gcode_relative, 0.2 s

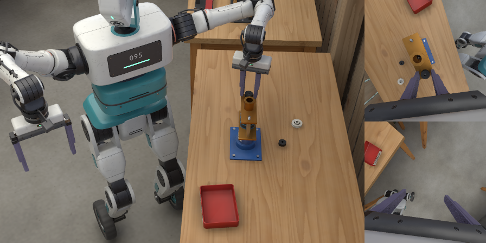R 472 -407 1193, 0 0 -100, 0 -100 0, 128. L 359 347 1033, 0 0 -100, -70 -71 0, 38. Camera 1532 -491 2301, -64 31 -70, 45 89 -2

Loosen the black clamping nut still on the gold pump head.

T2 G91 G1 X0.0 Y0.0 Z0.0 A0.0 B0.0 C-23.6 S37.7
